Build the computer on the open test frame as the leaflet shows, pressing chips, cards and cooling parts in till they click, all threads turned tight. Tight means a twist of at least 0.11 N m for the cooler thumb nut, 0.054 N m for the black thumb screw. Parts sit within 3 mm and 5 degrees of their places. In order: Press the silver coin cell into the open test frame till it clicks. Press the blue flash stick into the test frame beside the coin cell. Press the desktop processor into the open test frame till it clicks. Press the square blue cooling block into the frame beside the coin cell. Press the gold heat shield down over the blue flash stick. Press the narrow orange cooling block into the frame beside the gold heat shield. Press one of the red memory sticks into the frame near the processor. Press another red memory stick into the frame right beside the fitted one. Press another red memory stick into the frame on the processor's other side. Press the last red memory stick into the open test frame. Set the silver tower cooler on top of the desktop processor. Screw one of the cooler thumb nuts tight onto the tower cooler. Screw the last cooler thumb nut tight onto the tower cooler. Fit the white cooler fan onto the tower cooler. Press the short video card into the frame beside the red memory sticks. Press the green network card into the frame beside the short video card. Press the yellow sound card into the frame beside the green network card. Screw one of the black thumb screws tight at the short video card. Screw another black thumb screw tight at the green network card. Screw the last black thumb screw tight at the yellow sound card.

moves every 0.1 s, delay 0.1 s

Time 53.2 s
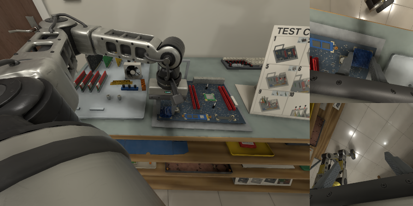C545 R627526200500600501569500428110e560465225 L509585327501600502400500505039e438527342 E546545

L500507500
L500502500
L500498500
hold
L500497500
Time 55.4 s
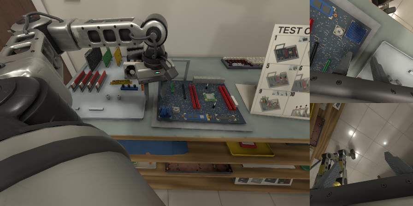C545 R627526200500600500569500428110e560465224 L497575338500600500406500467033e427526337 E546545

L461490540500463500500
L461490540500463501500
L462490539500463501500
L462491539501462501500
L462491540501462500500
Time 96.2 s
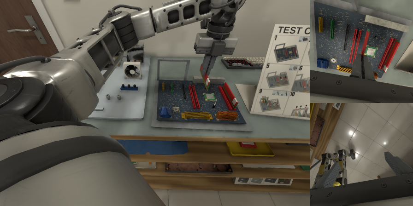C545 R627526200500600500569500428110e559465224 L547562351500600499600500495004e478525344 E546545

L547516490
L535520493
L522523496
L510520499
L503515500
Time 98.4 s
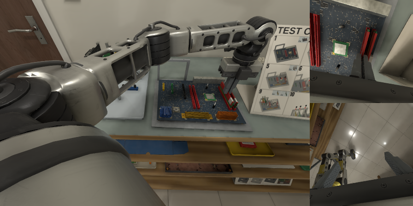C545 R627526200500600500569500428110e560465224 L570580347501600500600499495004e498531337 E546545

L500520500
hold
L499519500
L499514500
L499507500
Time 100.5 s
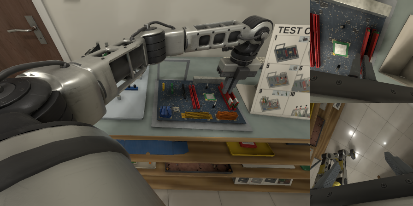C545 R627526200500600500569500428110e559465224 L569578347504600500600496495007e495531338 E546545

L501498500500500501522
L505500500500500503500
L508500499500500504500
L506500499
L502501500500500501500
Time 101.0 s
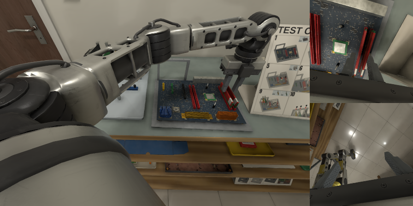C545 R627526200500600500569500428110e559465224 L570577347502600500600498495029e499529336 E546545

L500505500
L500508500
L500507500
hold
hold
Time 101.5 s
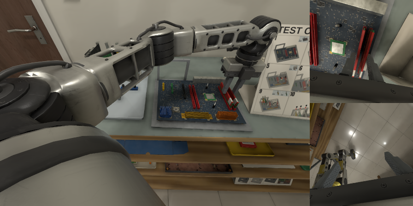C545 R627526200500600500569500428110e559465224 L571579347500600500600500495029e500530335 E546545

L500500500500500500490
hold
hold
hold
L500500500500500500508
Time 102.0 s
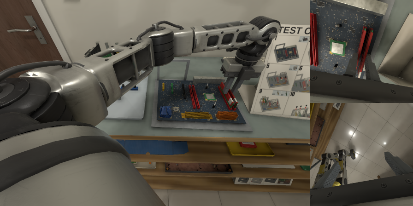C545 R627526200500600500569500428110e559465224 L571579347500600500600500495019e500530335 E546545

hold
hold
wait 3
L499495500
L497491501
L487488503
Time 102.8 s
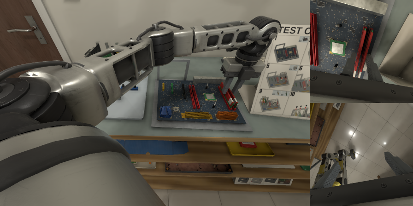C545 R627526200500600500569500428110e559465224 L571579346500600500600500495027e500530335 E546545

L475489505
L460492508
L450497510500500500491
L445500511
L444500511e444498512
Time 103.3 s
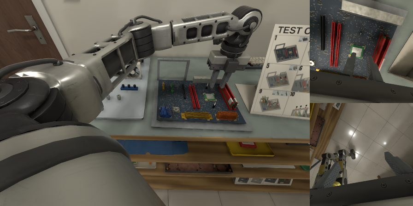C545 R627526200500600500569500428110e559465224 L555574350501600500600500495027e484529342 E546545

L443500511e444497507
L443500511
L443500510
L444500511499499501500
L444500511
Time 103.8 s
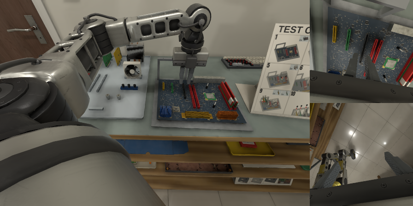C545 R627525200500600500569500428110e559465224 L528573355501600501600499495018e454529345 E546545

L444500511
L444500511500500500500
L444500511
L444500511
L444500511
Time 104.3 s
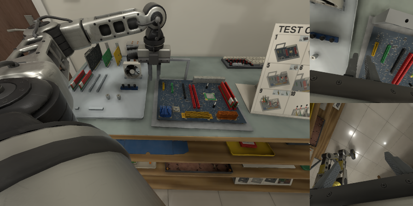C545 R627525200500600500569500428110e559465224 L495573362501600500600499496018e428529337 E546545

L444500511
L443500511
L443500511
L444500512
L444500512500499500500
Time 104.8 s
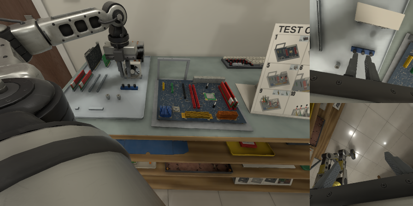C545 R627525200500600500569500428110e559465224 L465573367501600500600499496018e409527323 E546545

L444500511
L444499511
L444499511e488499483
L446500511e491501486
L450501510e494501491
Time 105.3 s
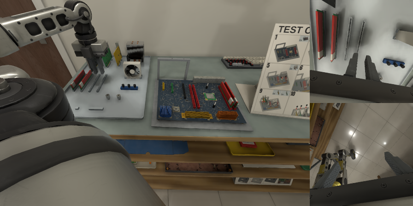C545 R627525200500600500569500428110e559465224 L435573374501600500600499496018e399525311 E546545

L462501507
L475500504
L488500502
hold
hold
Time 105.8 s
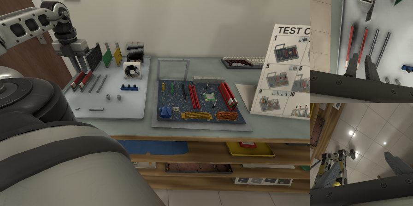C545 R627526200500600500569500428110e560465224 L418574377501600500600499496018e397526308 E546545

hold
hold
L501505500
L501511500
L500518501
L500521500
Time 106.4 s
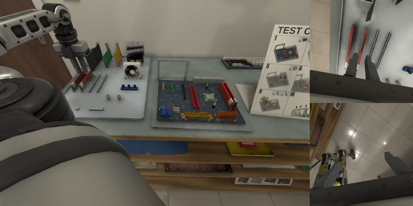C545 R627526200500600500569500428110e559465224 L418575377500600500600500496018e397526308 E546545

L500517500
L500510500
hold
hold
L500500500500499500482
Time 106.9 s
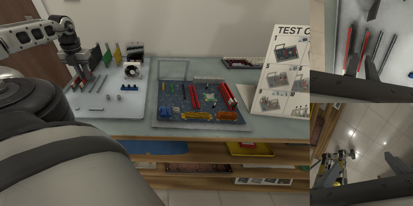C545 R627526200500600500569500428110e559465224 L418583377501600500600499496018e397526308 E546545

hold
hold
hold
hold
hold
L500496500
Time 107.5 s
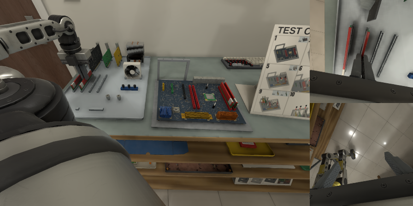C545 R627526200500600500569500428110e559465224 L418583377501600500600499497004e397525308 E546545

L502491499
L510484498
L520479496
L532478493500501501500e503504506
L542478490
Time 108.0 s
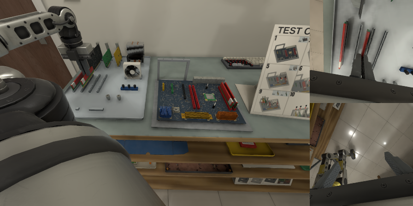C545 R627526200500600500569500428110e559465224 L423576376500600500600500497004e397525308 E546545

L548479489
L549480489
L549480489
L550480488
L550484488
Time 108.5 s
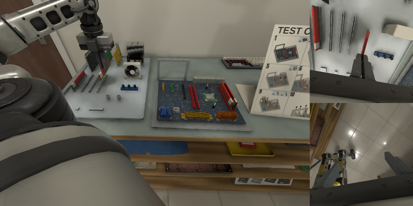C545 R627526200500600500569500428110e559465224 L449565370499600500600501497004e402526315 E546545

L550489489
L551496489500501499500
L552503488
L552507488
L552509488
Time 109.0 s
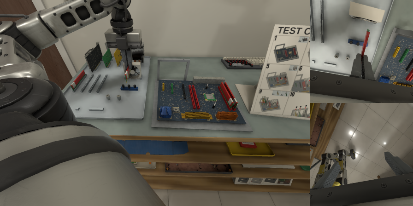C545 R627526200500600500569500428110e559465224 L476562363500600500600500496004e414527328 E546545

L552509488
L552509488
L552509488e540502520
L552509488500501500500e542500518
L552508488
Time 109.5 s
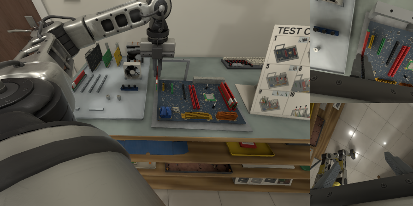C545 R627526200500600500569500428110e559465224 L504567357500600500600500496004e433529340 E546545

L552509488
L552509488
L551509488
L546510489
L538512491
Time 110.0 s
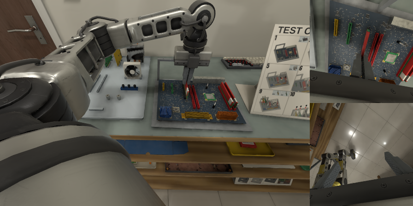C545 R627526200500600500569500428110e559465224 L531572350500600500600500495004e458530345 E546545

L525511494
L512509497
L504505499
L501502500
hold
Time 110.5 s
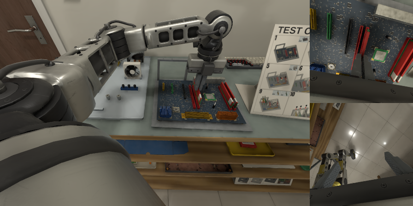C545 R627526200500600500569500428110e559465224 L540576348500600500600500495004e469532345 E546545

hold
L499501500
L499503500
L500506501
L500508501
L500508500
L499509500
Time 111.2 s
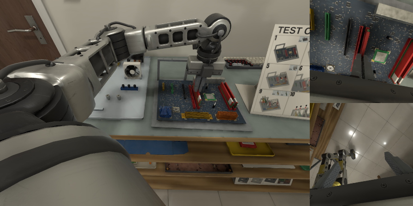C545 R627526200500600500569500428110e559465224 L540578348500600500600500495004e469533345 E546545

L500510500
L500510500
L500510501
hold
hold
L499513500
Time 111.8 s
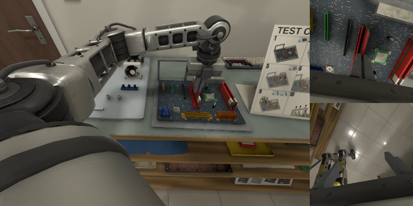C545 R627526200500600500569500428110e560465225 L541579349500600500600500495004e469534345 E546545

L499516500
L500519501
L500520500
hold
L499519500
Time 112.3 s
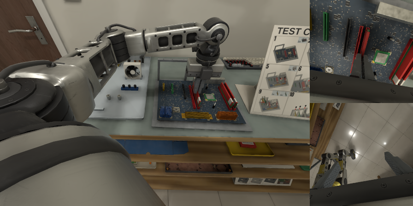C545 R627526200500600501569500428110e560465225 L541580349501600500600499495004e469534346 E546545

L499513500
L499507500
L500502500500501502500
L500498500
L500497500500500502500
hold
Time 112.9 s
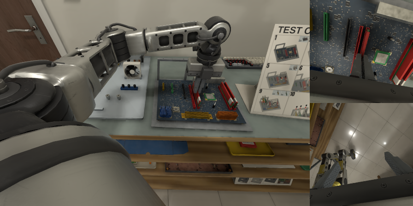C545 R627526200500600500569500428110e559465224 L540580348499600500600501495004e469534345 E546545

hold
hold
L500497500500500500510
hold
hold
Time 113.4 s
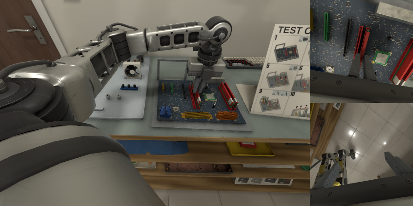C545 R627525200500600500569500428110e559465224 L541579348499600501600502495014e470534345 E546545

hold
hold
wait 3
L499496500
L497492501
L489488503
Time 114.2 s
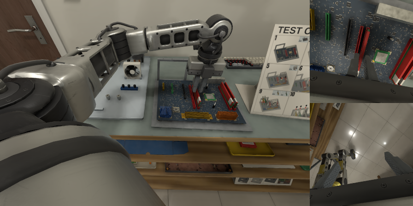C545 R627526200500600500569500428110e559465224 L540578348498600500600502495014e470533345 E546545

L478488505
L464492508
L454497510499500500505
L449500511
L448500511
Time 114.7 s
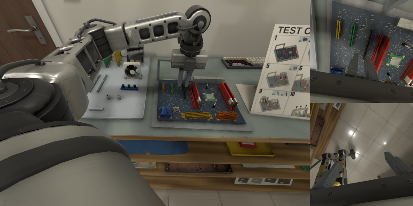C545 R627526200500600500569500428110e559465224 L523574352498600500600502495019e456532345 E546545

L447500511500500500500
L447500511
L447500512500499500500
L448500512
L448500511
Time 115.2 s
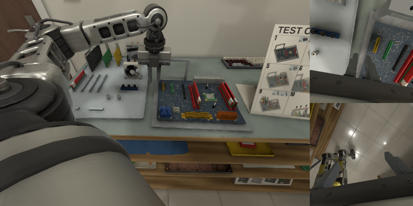C545 R627526200500600500569500428110e559465224 L495574358499600500600501495019e430530338 E546545

L448500511
L447500512500500500500
L447500512
L447500511
L448500511500499500500e475497474
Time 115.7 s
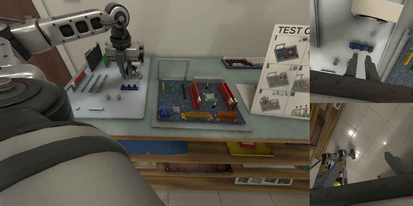C545 R627526200500600500569500428110e559465224 L467574364500600500600500495019e410527325 E546545

L447500512
L447500512
L447500511
L448500511500500500500
L448500512
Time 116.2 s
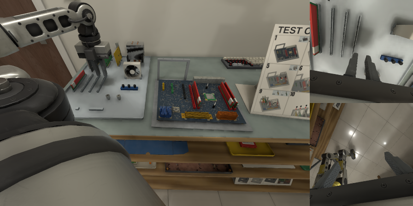C545 R627526200500600500569500428110e559465224 L442574370500600500600500496019e400524312 E546545

L448500512e493501488
L450500511
L453500510
L464500508
L477500505500499500500
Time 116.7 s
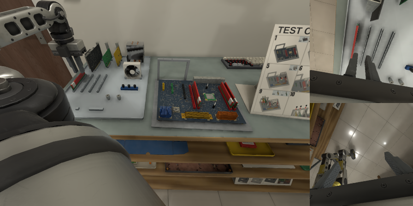C545 R627526200500600500569500428110e559465224 L415574376500600500600500496019e397524306 E546545

L490500502
L497500501
hold
hold
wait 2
L501505500
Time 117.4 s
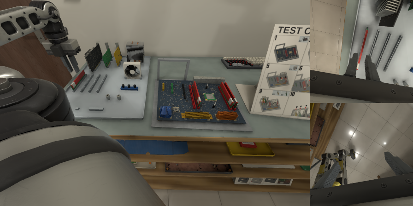C545 R627526200500600500569500428110e559465224 L409574377500600500600500497019e397523306 E546545

L501512500
L500518500
L500520499
L500516499
L500510500
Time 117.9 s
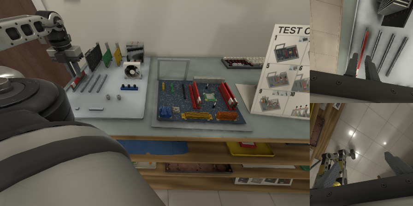C545 R627526200500600500569500428110e559465224 L409581377500600500600500497019e397524306 E546545

L500505500
L500502500
hold
L500500500500500500481
hold
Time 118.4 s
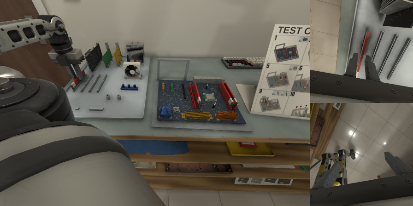C545 R627526200500600500569500428110e559465224 L409583377500600500600500497019e397524306 E546545

L500500500
hold
hold
hold
L500495500e499504498
L503490500
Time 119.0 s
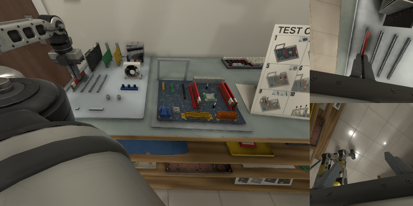C545 R627526200500600500569500428110e559465224 L409583377500600500600500497004e397524306 E546545

L512487498
L524486495
L538488491
L549492489
L554495488500501500500
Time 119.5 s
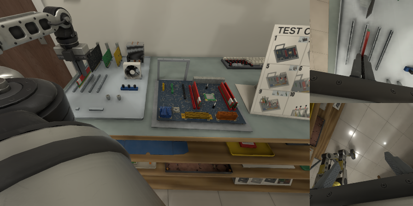C545 R627526200500600500569500428110e560465224 L421577374500600500600500497004e397524306 E546545

L556496488
L556496487e510505517
L557495487e513506520
L556495488e516505523
L556496488
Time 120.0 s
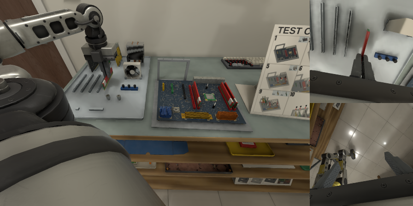C545 R627526200500600500569500428110e559465224 L451574368500600500600500496004e401525314 E546545

L556496488
L556496487
L556496487500501500500
L556496488
L556496488
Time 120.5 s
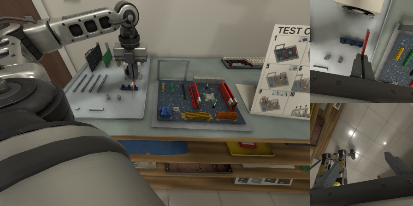C545 R627526200500600500569500428110e559465224 L478572362500600500600500496004e415528329 E546545

L556495488
L556495488
L556496487
L556496487e551498517
L556496488500501499500
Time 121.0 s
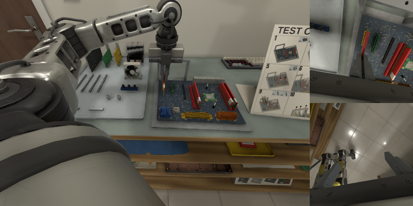C545 R627526200500600500569500428110e559465224 L511570354500600500600500495004e439530342 E546545

L554497489
L549501489
L536509491
L523515495
L511517498
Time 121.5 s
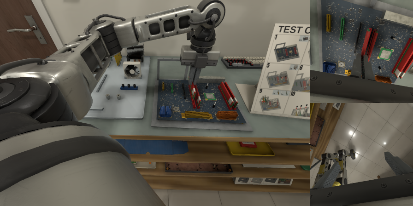C545 R627525200500600500569500428110e559465224 L535571349500600500600500495004e463529346 E546545

L503514499
L500508500
hold
hold
hold
L499502500
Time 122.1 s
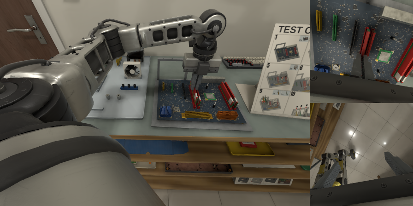C545 R627525200500600500569500428110e559465224 L537576348501600500600499495004e465532345 E546545

L499503500
L500506500
L500508500
L500509500
L499509500
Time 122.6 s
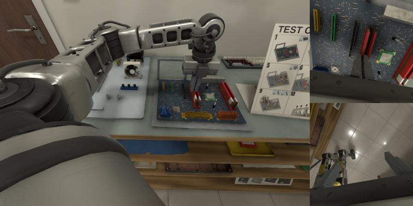C545 R627525200500600500569500428110e559465224 L537578349501600500600499495004e465533345 E546545

L499509500
L499510500
hold
hold
hold
